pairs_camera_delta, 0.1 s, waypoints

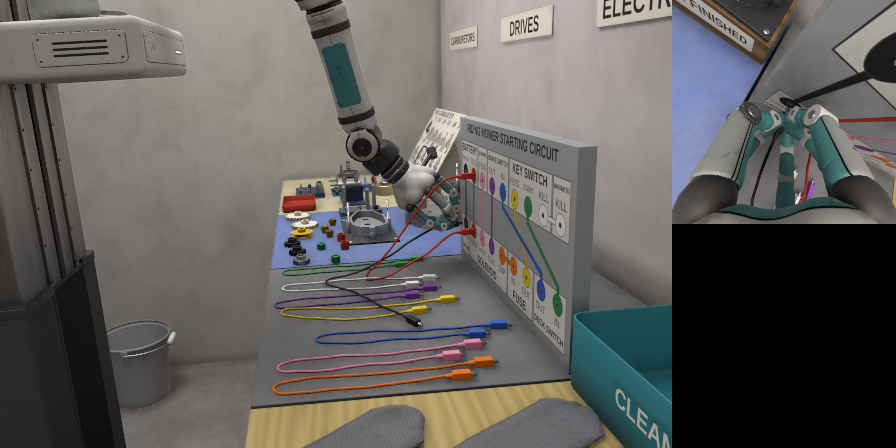R 245 -9 1245, 74 64 19, -18 46 -87, 5, tips 0 -9 142, 7 -2 141, 5 8 141, -4 13 144, -12 -8 143. Base. Camera 416, -6 -97 -25

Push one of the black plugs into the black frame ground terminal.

position x=+8 y=+0 z=+1 rotation rx=+0.0 ry=+0.5 rz=+0.7 grip=+1 thumb thumb_x=+0 thumb_y=+14 thumb_z=-10 index index_x=-20 index_y=+6 index_z=-16 middle middle_x=-12 middle_y=-18 middle_z=-16 ring ring_x=+10 ring_y=-27 ring_z=-22 little little_x=+20 little_y=+19 little_z=-18 | base forward=+0 left=+0 turn_left=+0.0
